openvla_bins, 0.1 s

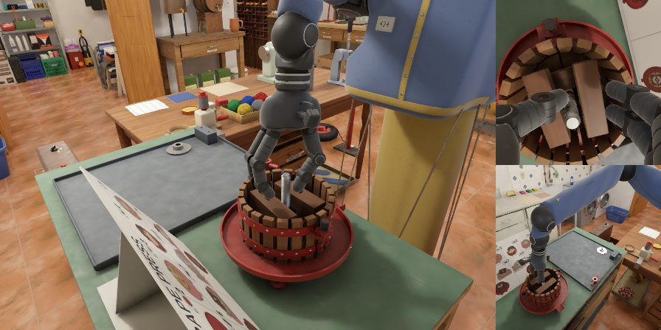R 75 35 623, -1 94 34, -96 9 -26, 43, tips 0 -23 177, 15 41 179, -15 44 178. Base. Camera 520, -4 -87 -49

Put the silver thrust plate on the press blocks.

125 112 124 129 133 131 74 128 128 128 128 128 128 128 128 128 128 128 128
